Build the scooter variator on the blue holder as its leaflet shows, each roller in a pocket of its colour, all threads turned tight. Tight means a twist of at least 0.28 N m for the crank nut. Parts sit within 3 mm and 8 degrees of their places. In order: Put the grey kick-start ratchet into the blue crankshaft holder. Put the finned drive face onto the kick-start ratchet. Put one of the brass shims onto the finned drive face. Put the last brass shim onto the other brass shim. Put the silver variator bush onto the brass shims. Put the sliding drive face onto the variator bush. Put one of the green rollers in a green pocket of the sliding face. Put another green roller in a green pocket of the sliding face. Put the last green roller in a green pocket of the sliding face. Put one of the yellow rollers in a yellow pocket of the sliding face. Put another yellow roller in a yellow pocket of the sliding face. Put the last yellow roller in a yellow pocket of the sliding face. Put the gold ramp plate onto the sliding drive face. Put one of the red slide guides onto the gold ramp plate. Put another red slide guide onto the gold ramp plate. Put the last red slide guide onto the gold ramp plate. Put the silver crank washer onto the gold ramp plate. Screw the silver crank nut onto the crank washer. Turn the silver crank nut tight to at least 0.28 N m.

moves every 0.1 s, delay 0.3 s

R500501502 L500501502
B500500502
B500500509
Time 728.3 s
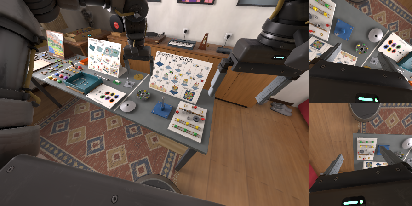C548 R555548297500600500402500519110e612483272 L482573366500600501402500519110e437497325

B500500518
B500500528
L499502502 B500500536
B500500545
L499502502 B500500552
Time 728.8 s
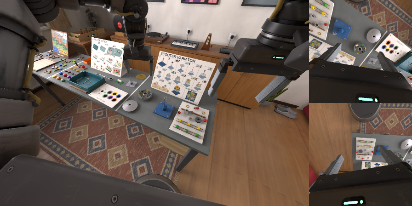C548 R555548298500600501402500519110e612483271 L482573366500600501402500519110e438497326

B500500559
R499501502 L499501501 B500500564
L499501501 B500500570
B500500576
B500500579
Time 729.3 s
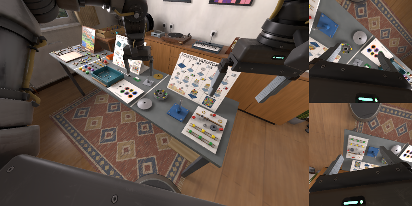C548 R555548298500600500402500519110e613483269 L482573366500600501402500519110e439497327

B501500580
R500501502 B500500584
B500500584
L500501501 B500500585
B500500583
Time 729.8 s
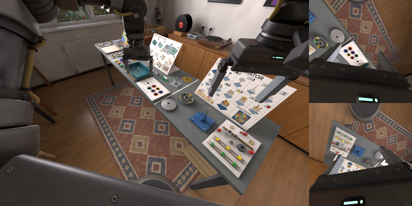C548 R555548298500600500402500519110e611483272 L482573366500600501402500519110e436497325

B499500581
B500500579
B500500574
B500500570
B500500563
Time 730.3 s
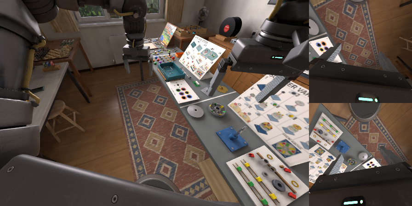C548 R555547298500600500402500519110e613483269 L482573366500600501402500519110e439497327

B501500557
R501501501 B500500548
L502502502 B500500540
R502501501 B500500532
B500500523
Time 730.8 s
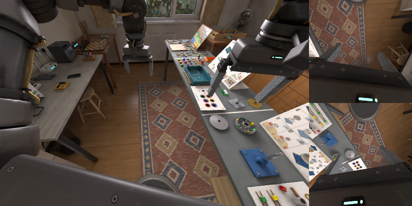C548 R555547298500600500402500519110e612483272 L482573366500600501402500519110e436497325

L502501502 B500500514
L503501502 B501500504
B507500494
B518500483
R502502503 B531499473
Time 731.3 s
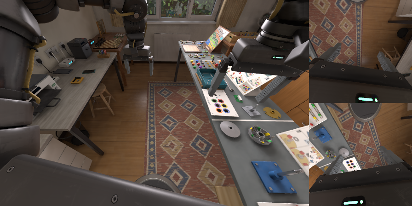C548 R555547298500600501402500519110e612483272 L482573366500600501402500519110e437497325

R503503506 B543499463
L503504507 B552498455
L503503505 B559497449
B564497445
B566497445
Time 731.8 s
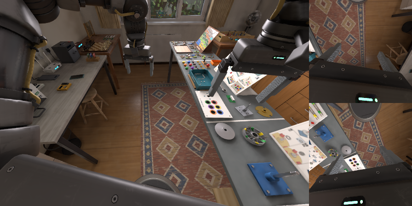C548 R555547298500600501402500519110e612483272 L482573366500600501402500519110e437497325

B566497443
R501501496 B563497446
B558497450
B549498457
B539498466
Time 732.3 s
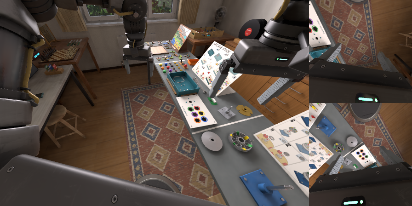C549 R555548295500600500402500519110e612483268 L482573364500600500402500519110e435496321

L499500498 B528499476
B515499488
R497500497 L497499496 B505499495
B500499492
B498499482
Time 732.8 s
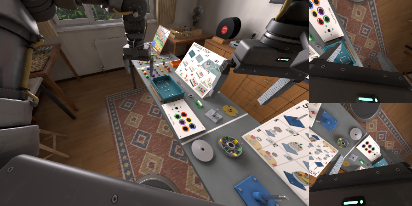C549 R555548295500600500402500519110e611483267 L482574363500600500402500519110e435496321

B498499472
R504502501 B498499462
L503501500 B498499453
B498499445
R500500497 B497500438
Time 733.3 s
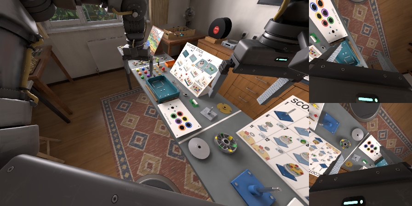C549 R555548295500600500402500519110e611483270 L482573364500600500402500519110e433496321

L501500499 B497500433
B497500427
B497500423
B496500419
L501501500 B496500418
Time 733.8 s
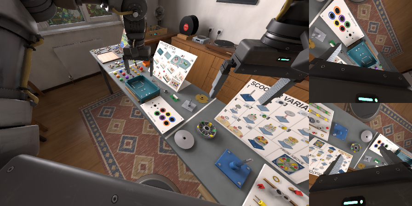C549 R555547295500600500402500519110e612483269 L482573364500600500402500519110e436496322

B496500415
B496500415
B496500418
B497500419
B497500422
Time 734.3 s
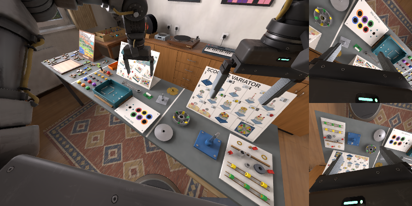C549 R555548295500600500402500519110e612483269 L482573364500600500402500519110e436496322

B497499427
B497499432
B497499441
L498501499 B497499448
B497499456
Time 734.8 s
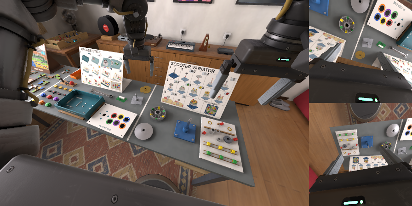C549 R555548295500600500402500519110e612483268 L482573364500600500402500519110e435496322

B498499464
R499501500 L499501500 B499499474
R499501501 B499499484
L498501501
L497501500
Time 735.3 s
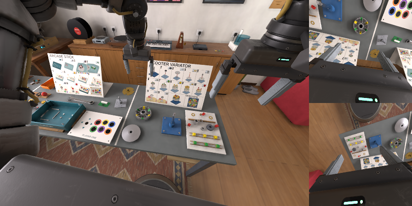C549 R555548295500600500402500519110e612483269 L482573364500600500402500519110e435496322

R498501500
hold
hold
hold
hold
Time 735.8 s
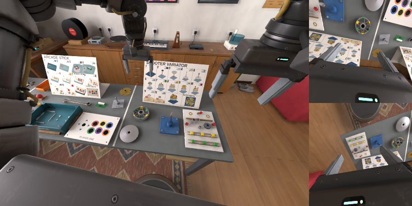C549 R555548295500600500402500519110e612483269 L482573364500600500402500519110e435496322

hold
R501507502499506500460e501499498 L498507496500503500500 B500500500
R504514504498515500460e502499496 L497515490500507500500
R507525508497528501460e505500494 L495528482500514500500
R509535512496539502460e508501494 L493539475500520500500
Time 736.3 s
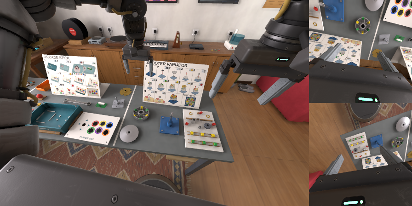C549 R555549296500600499403500524110e612483269 L481575363500600501402500522110e434497322

R511541515496546504460e514510501 L491546470500524500500
R512545516496550505500e522524510 L491549467499526500500
R514547517497553506500e528535514 L491551465499527500500
R514548518498554506500 L491551465499527500500
R513547518499553507500 L491550466500526499500
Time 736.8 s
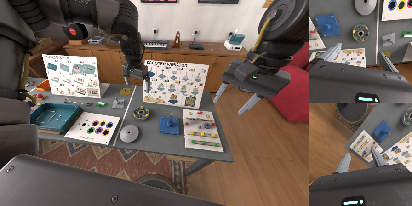C549 R560566302493600495439500579050e618488270 L478593350500600501415499553110e425504326

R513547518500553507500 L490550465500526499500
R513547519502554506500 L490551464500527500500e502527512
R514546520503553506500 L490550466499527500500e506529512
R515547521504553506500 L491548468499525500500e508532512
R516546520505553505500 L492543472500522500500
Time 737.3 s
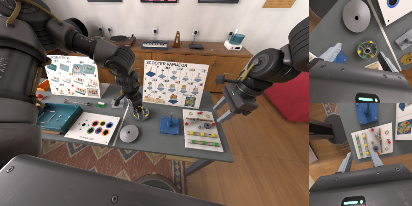C549 R567590311481598506531500595051e632509275 L473619331500600501450500587110e421518332

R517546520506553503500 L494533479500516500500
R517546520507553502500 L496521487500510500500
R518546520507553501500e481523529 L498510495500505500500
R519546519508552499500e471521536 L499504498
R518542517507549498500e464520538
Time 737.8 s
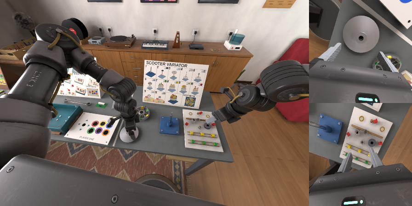C549 R575615322491595530596500528051e634526282 L470639319500600500483500599110e425533337

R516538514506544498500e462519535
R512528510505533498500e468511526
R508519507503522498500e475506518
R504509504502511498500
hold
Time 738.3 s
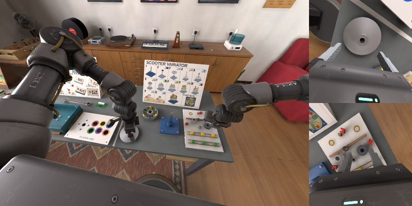C549 R584635329520591535586500449051e619536298 L470639318500600500485500599110e425534337

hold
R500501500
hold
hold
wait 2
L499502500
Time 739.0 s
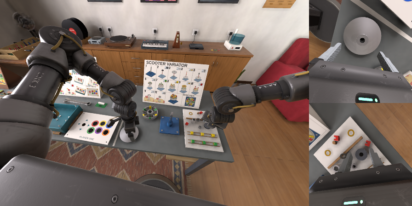C549 R585637330525590534581500441050e615537301 L470639318500600500485500599110e425534337

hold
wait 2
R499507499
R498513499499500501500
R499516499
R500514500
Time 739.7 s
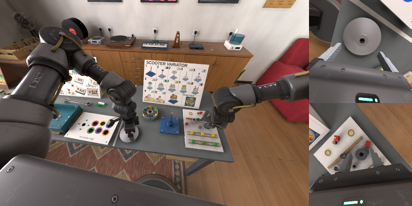C549 R585638330525590534581500441050e615538302 L470639318500600500485500599110e425534337

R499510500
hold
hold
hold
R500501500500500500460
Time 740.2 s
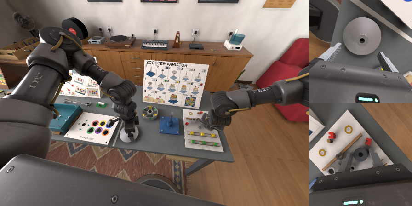C549 R585643330524591534581500441050e614542302 L470639318500600500485500599110e425534337

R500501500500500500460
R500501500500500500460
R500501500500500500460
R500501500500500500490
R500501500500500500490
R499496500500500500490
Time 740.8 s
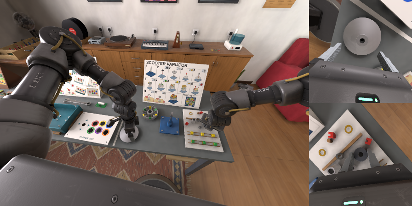C549 R585643330524591534581500441039e615542302 L470639318500600500485500599110e425534337

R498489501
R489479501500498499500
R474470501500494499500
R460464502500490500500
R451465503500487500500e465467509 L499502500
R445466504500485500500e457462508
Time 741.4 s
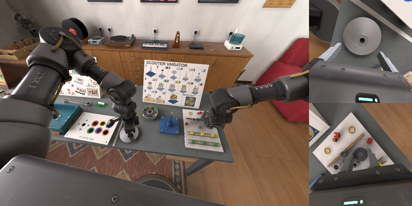C549 R579635330523591535583500444039e611536303 L470639318500600500485500599110e425534337

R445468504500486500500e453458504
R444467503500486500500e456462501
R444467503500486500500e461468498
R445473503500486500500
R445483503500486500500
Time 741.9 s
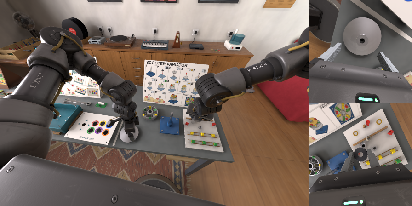C549 R552617331514591540594500466039e590517306 L470640318500600500485500599110e425534337

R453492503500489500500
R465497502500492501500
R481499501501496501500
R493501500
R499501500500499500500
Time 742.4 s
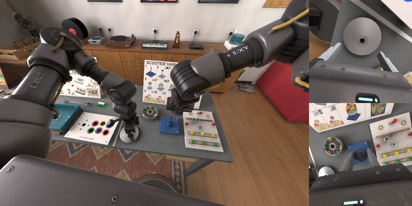C549 R527608333506591542599499487039e573511306 L470640318500600500485500599110e425534337

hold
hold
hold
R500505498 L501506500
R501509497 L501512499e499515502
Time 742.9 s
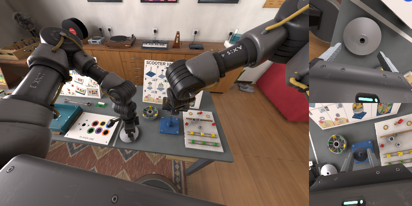C549 R525608333505591542599500489039e571512307 L470640318500600500485500599110e425534337

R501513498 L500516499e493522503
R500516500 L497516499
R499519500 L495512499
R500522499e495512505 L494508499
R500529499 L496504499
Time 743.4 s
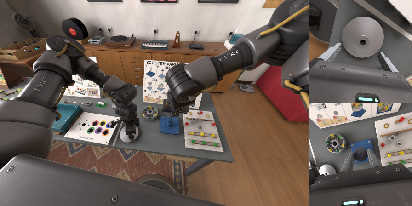C549 R525613332505591542599500489039e571515308 L470645318500600500485500599110e424542338

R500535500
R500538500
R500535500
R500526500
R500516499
